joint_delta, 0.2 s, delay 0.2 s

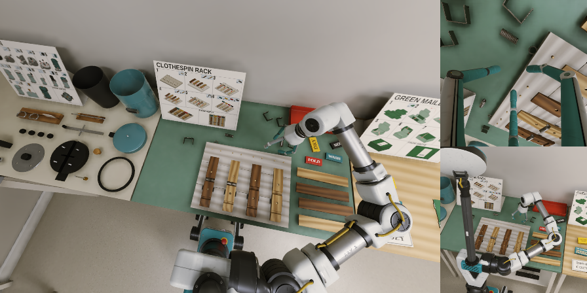R joints 114 54 -81 93 -78 95 44, 612 -196 894, 6 21 -98, -100 6 -5, 62, tips 0 -38 199, 32 18 199, -33 18 200. Torso joints 152. Base. Camera 280 3 1635, 35 7 -93, 18 -98 -1

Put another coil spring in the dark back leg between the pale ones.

R486485487362516511666499t500500500i499500499m500500500 B500500500
